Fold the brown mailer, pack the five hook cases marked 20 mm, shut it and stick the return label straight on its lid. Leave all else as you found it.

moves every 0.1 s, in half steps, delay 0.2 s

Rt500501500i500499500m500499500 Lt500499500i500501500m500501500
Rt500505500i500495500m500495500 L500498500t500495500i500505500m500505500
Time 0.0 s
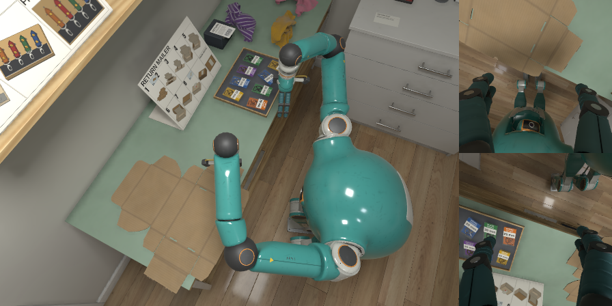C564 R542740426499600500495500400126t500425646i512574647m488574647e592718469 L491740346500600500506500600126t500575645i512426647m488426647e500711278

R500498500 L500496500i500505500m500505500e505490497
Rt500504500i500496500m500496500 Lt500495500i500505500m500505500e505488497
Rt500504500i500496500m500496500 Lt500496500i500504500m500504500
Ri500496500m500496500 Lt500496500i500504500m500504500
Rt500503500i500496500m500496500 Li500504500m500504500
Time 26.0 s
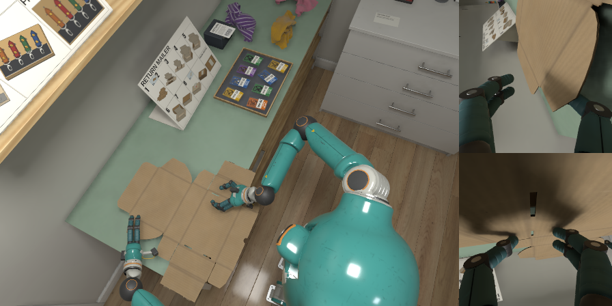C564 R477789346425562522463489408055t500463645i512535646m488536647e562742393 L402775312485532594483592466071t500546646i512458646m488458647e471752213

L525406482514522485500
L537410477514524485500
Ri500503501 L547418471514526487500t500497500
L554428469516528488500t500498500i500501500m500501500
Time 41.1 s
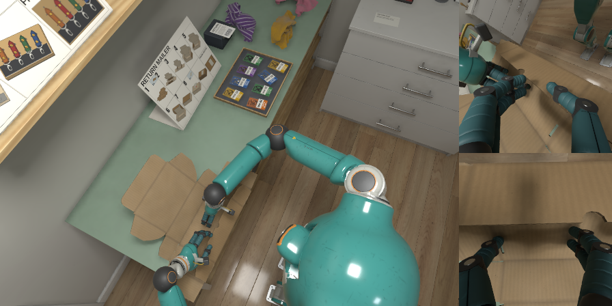C564 R471789331488599505456499410105t500439646i512561647m488560647e533730377 L469777297546568557508561421032t500527647i512477646m488478646e474753198

L491486464506502508500t500515499i500491500m500490500
L486462428514502516500t500515499m500491500
L484450411520504520500t500511499
L481452414522504520500t500509499i500494500m500494500
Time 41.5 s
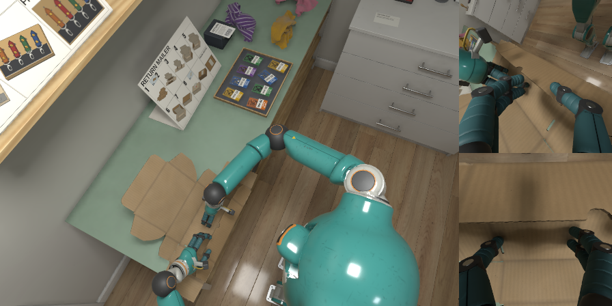C564 R471790331488599505456499410105t500439645i512561646m488560647e533730377 L468773289542568560504565424050t500538646i512471646m488470647e476752190

L477470438514498508500t500509499i500492500m500492500
L473490462506490493500
L467500477499484481500t500497500m500496500
L461502482492480475500t500498500i500493500m500493500
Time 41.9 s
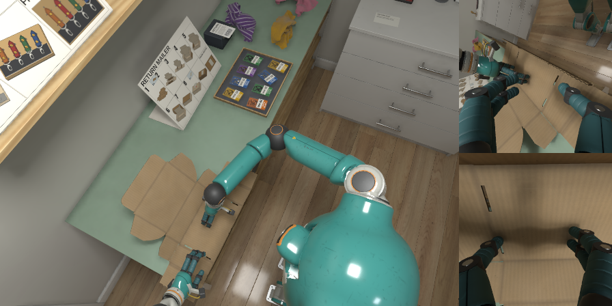C564 R471790331488599505456499410105t500438645i512561646m488560647e533730378 L464766276537564567500572431066t500547645i512464646m488464647e481749178

L458502485491478471500t500498501
L456504486491478471500i500495500
L453504490491478471500t500499500
L451504491491478471500t500502500i500496500m500496500
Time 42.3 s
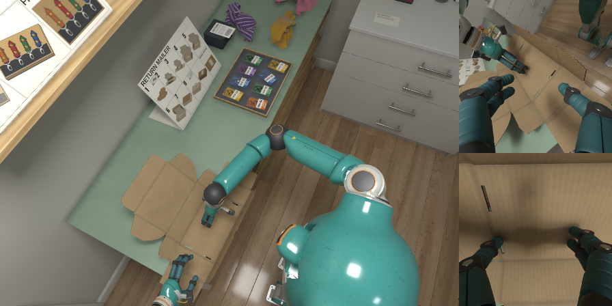C564 R471790331488599505456499410105t500438645i512561646m488560647e533730378 L455766272539560570527565429072t500546646i512457647m488457647e480748177

L452506494491478471500t500504500i500494500m500494500
L454504494491478471500i500495500m500495500
Ri500501501 L460504496491478471500t500503500
L463506499491478471500t500503500i500498500m500498500
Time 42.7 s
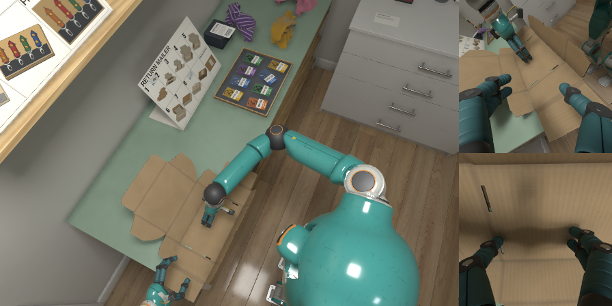C564 R471790331488599505456499410105t500438645i512561646m488560647e533730377 L446766271540557572549553431079t500548646i512452647m488452647e478747179

L469508500491478473500t500506500i500494500m500494500
L473508501489478472500
Ri500501500 L476514504487480470500
L478518507487480470500
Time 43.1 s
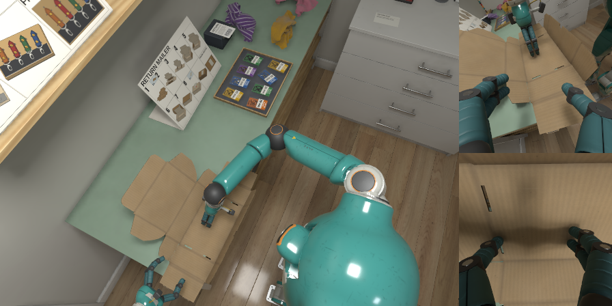C564 R471790331488599504456499410105t500438645i512561647m488560647e533730378 L439767270540553575570535438088t500553646i512448647m488448647e476746183

L480524507487480472500t500506500i500494500m500494500
L479528509487480472500t500506500m500494500
L480532511487482472500
L481532516487482470500i500499500m500499500
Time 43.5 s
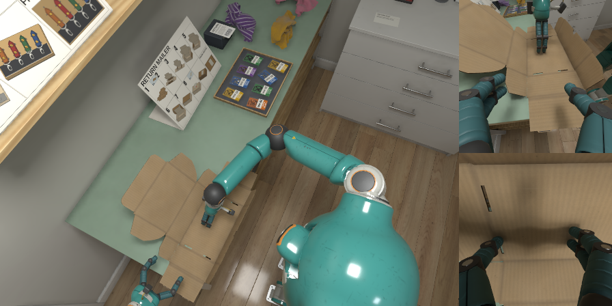C564 R471790331488599505456499410105t500438645i512561646m488560647e533730377 L434772272540552575585509448101t500559646i512442647m488442647e473746188

Ri500501501 L485530519487480470500t500504500i500496500m500496500
Rt500504501 L487530519487480472500
L489526520487480472500
L492520523487482472500
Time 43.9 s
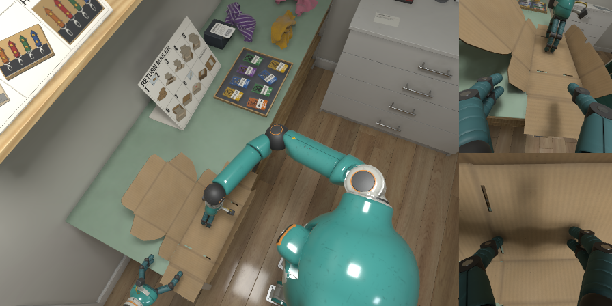C564 R471790331488599505456499410105t500438645i512561646m488560647e533730377 L431778275541550576591487460107t500563646i512439647m488438647e472746193

L499512529490484477500
L507506537492488483500
L520504551
L531502562e501508511
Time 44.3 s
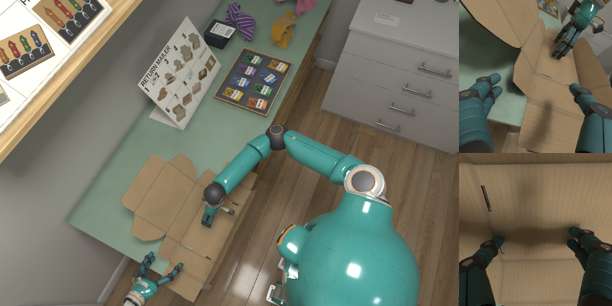C564 R471790331488599505456499410105t500438645i512561647m488560647e533730378 L431781282541549577590465474111t500565646i512437647m488437647e471748199

L540502566502500507500
L541502565507498514500t500497500i500503500m500502500
L540506552508498517500t500496500i500502500
L538504537511500521500t500490501i500506501m500506501
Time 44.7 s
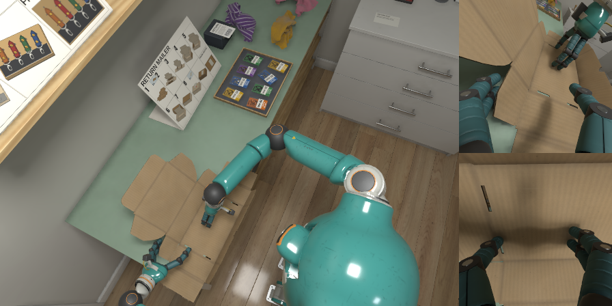C564 R471790331488599505456499410105t500438645i512561647m488560647e533730378 L439781296538550578592470474110t500564646i512437647m488437647e472751200

L537508524514500526500t500491501i500506501m500507501
L537512516515500531500t500497501i500502501m500504501
L531516506516500533500m500501501
L527520501518500534500t500499500i500502500m500502500
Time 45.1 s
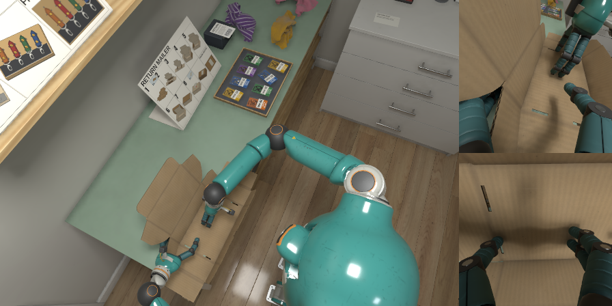C564 R471790331488599505456499410105t500438645i512561647m488560647e533730378 L447782302527549583596491473096t500555647i512442648m488441647e477756195

Rt500504502 L521522499518500534500t500500499i500502500m500502500
Ri500501501 L513524497518502534500t500503499i500499499m500500499
L507526498516502533500t500507499i500496499m500497499
R504522501t500505501 L505528497517504529500i500496499m500497499
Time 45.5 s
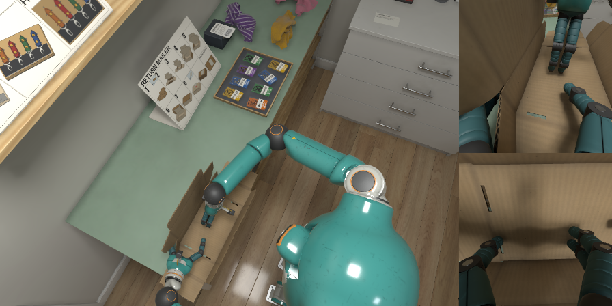C564 R471789331488599505456499410105t500438646i512560647m488560647e533730377 L451785301515543589595520474097t500556646i512442647m488442647e485763188

R506496502501504498500 L507526498512502518500m500498500
R510464501499506498500t500505500i500498500m500497500 L506522500505500505500i500498500m500499501
R512448503496504501500t500503499i500491500m500495500 Lt500502500
R516454510492502500500t500504499i500490499m500492500
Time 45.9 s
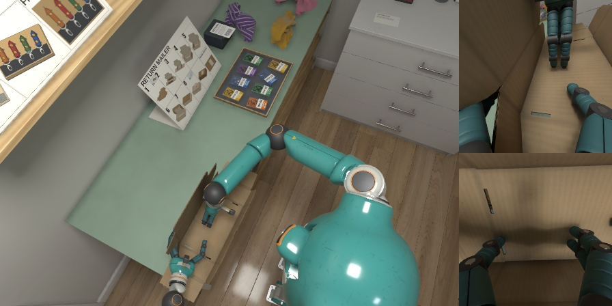C564 R473786331489599504454499411101t500442647i512561647m488560647e533729378 L451786301512538592590534474106t500561646i512439646m488437646e489766187

R523466514488502497500t500508499i500490499m500489500
R527470515488502499500i500489500m500488500 Lt500503499
R531472514486502498500t500506500i500489500m500489500 Lm500502500
R537474516484502498500t500505500 Li500501500m500503500
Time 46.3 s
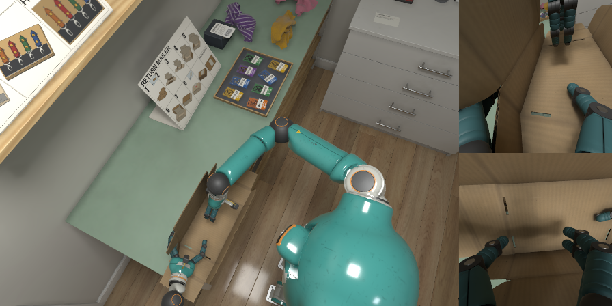C564 R477778333489599497453492412082t500450646i512549646m488548647e539726384 L451786301512538592590534474107t500561646i512437647m488437647e489766187

R543476518484504498500t500506500i500495500m500495500 Lt500503500
R547478519484504498500t500507500i500492500m500492500
R549480519481500501500t500508500i500488500m500488500 Li500501500
R553482518480498505500t500511500i500488500m500488500
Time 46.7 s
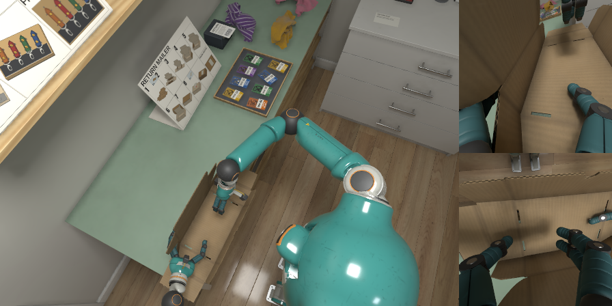C564 R487772336490598486450482415066t500456646i512540647m488540647e549725392 L451786301512538592590534475106t500562645i512438646m488439646e489766187

R559482518478494507500t500512500i500488500m500488500
R566482517475492508500t500512500i500493500m500493500 Lt500504500m500501501
R570486516475492508500t500512500i500489500m500489500
R573490515477492508500t500512500i500492500m500492500
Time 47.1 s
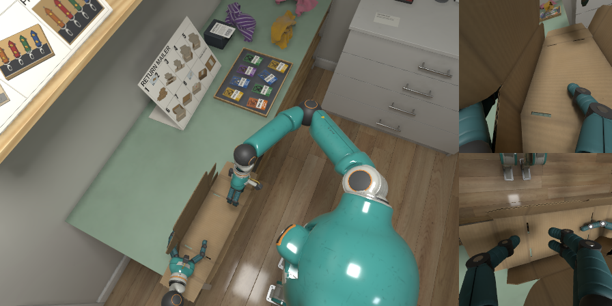C564 R500767339485594469455466417039t500470646i512526647m488526647e568725401 L450786301512538592590534474106t500562646i512439646m488439646e489766187

R576500512475492510500t500510500i500493500m500493500 Lt500504499
R578516508473494509500t500506499i500496499m500495499e623480512
R578544504473496509500t500503500i500498500m500497500 Lm500501500
R567568503473498509500t500505500i500495500m500495500
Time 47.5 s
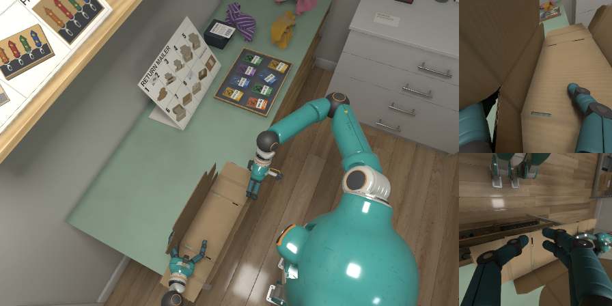C564 R514767341481587454462450422020t500481646i512518647m488518647e586723405 L450786301512537592590534474106t500562646i512439646m488439647e489766188

R531580508477502508500 Lt500505499
R490580514484508506500t500505500i500495500m500495500
R480556511491508502500t500505500i500495500m500495500
Rt500505500i500495500m500495500
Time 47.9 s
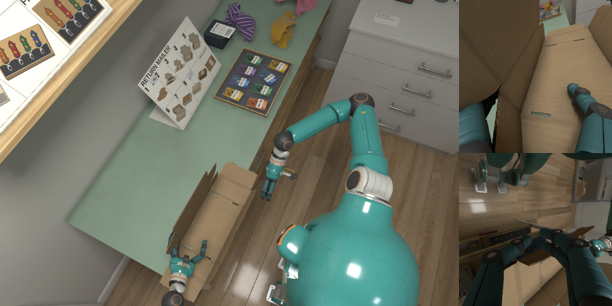C564 R525781342475576439467435432010t500486646i512513647m488513647e607723404 L451786301512537592590534475106t500562646i512439646m488439647e489766188

Rt500505500i500495500m500495500 Lt500505499
Rt500505500i500495500m500495500
R496502501t500503499i500498499m500498499
R470504513501502504500t500510495i500492496m500492496 L506526500499498498500
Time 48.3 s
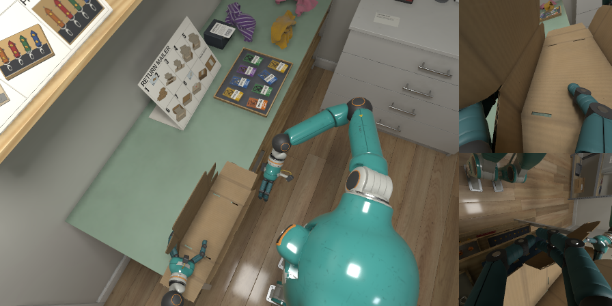C564 R523786343473574438465433435000t500492646i512508647m488508647e607729403 L450786301512537592591534475106t500562646i512439646m488439647e489766188

R440506525504506507500t500518490i500486493m500486493 L506528500497498495500i500500501
R419504526t500521488i500483492m500483492 L506528500496500493500m500501500
R411502518501502502500i500485493 L506530500497500489500m500501500
R409502499t500517489 Li500501500m500499500
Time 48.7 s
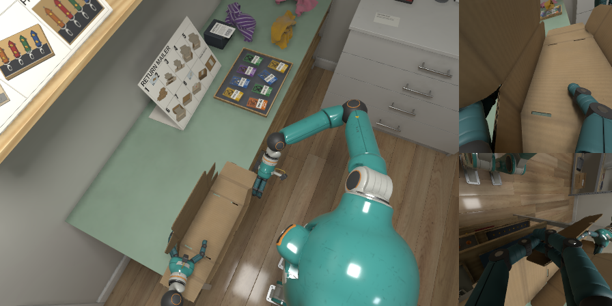C564 R512786347469574440466433434000t500499643i512503645m488503645e600734402 L450786301512540591592531474107t500563646i512438647m488439647e487765188

R417500478 Lm500499500
R433498449e423520486 L510526501t500503499i500500499
R451500427
R478500418 Lm500501500
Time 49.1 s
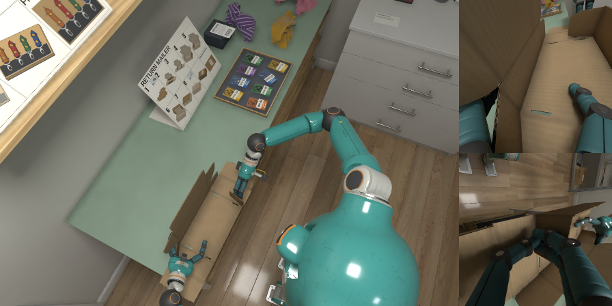C564 R494786342469574440466433434000t500499643i512502645m488502645e583741400 L450787301513541590592528474108t500564645i512439647m488438647e487765188

R502500422 Lt500502499
R504500462497506495500
R492500508494510490500 Lt500501499
R479500555493516488500
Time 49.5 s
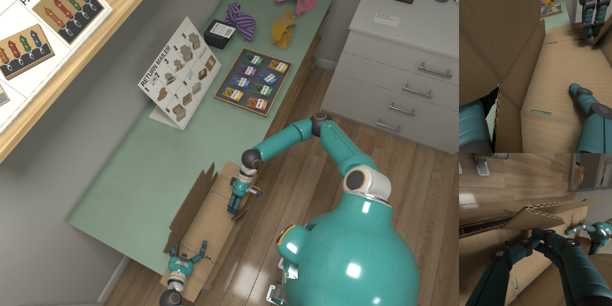C564 R492786328469574441465433435000t500499643i512502645m488502645e576744397 L450787301513541590592528474108t500564645i512439646m488439646e487765188

R476502583491520487500 L508526500503500497500t500501500
R485500595487524488500
R495496598482526489500
R499494597482528491500 Lt500500501
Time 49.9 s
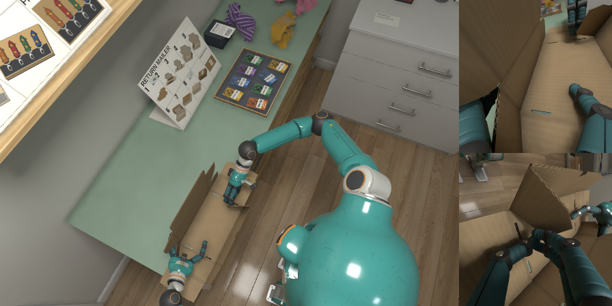C564 R488786343466572440449432447000t500499643i512502645m488502645e579742399 L450787301513541590592528474108t500564645i512439646m488439646e487765188

R500494593484528492500
R496492588482528491500
R488492584480528489500e511492505
R477494579480528489500e496494501 Lt500499500
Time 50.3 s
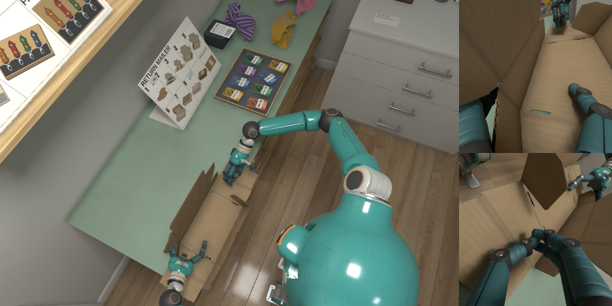C564 R488784364458566438436430469000t500499643i512502645m488502645e587741400 L450787301514541590592528473107t500563646i512439646m488439646e487765188

R466494574480528491500e482502497 Lm500500501
R453496554481526493500e471508492
R444502533485522496500
R438502517491518502500 Lm500501500
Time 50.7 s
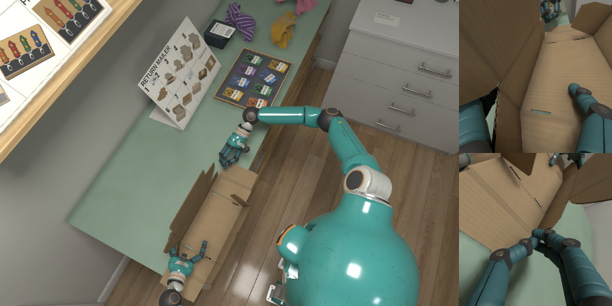C564 R483782378451561438428432491000t500499643i512502645m488502645e585740400 L450787301514541590592528473108t500563645i512439646m488438647e487765188

R437506504496514507500
R449510482 Lm500502500
R465516460499502504500
R486518451499502502500 Lm500501500
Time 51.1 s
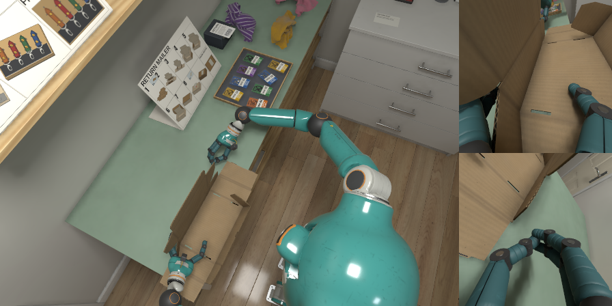C564 R468783380442555440429430504000t500499643i512502645m488502645e574745396 L450787301514541590592528473107t500563645i512439646m488439647e487765188

R509516449504504501500
R537510448509506498500e551490518
R556506444513506497500e564472525
R555504434519508497500
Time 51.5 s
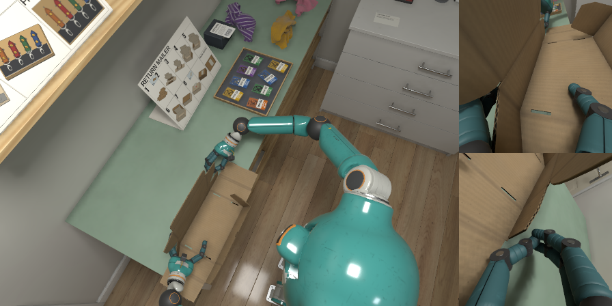C564 R468786370440556442430429504000t500499643i512502645m488502645e576747395 L450787301514541590592528473107t500563645i512439646m488439647e487765188

R539500421524510496500 Lt500499500
R516500415523510500500 Lt500498501
R494502412517512505500 Lm500499500
R470500418514514508500 Lt500495502
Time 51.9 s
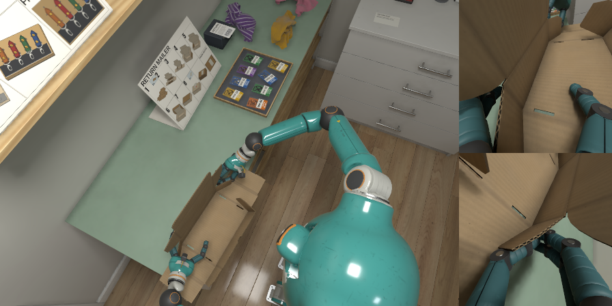C564 R478786354437566458429430497000t500499643i512502645m488502645e585737401 L451787301515541590593526473110t500566645i512439646m488439647e487765188

R443500427512516511500 Lt500496501
R435494450512514511500 Lt500495501
R452494469507506506500
R486478484502498499500
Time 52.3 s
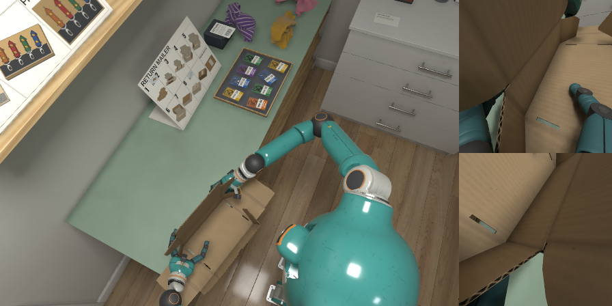C564 R470786342429564471434425497000t500499643i512502645m488502645e576747396 L450787301516540590593525473107t500563645i512439646m488439647e487766189

R528454497499486487500
R550432507498476485500
R551420518499470487500
R547428525500468492500t500515491i500489494m500488493
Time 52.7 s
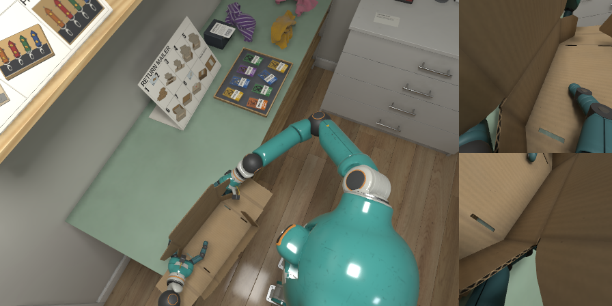C564 R474778341435565462432427492000t500499643i512502645m488502645e577738400 L451787301517539590593524472108t500563645i512439646m488439647e487765189

R548448529500466494500t500505497i500496498m500496498
R553472535495470505500t500494501i500505501m500505501
R561494543491482520500t500490502i500507501m500507501 L499520502
R565512552490492529500t500487502i500510501m500510501
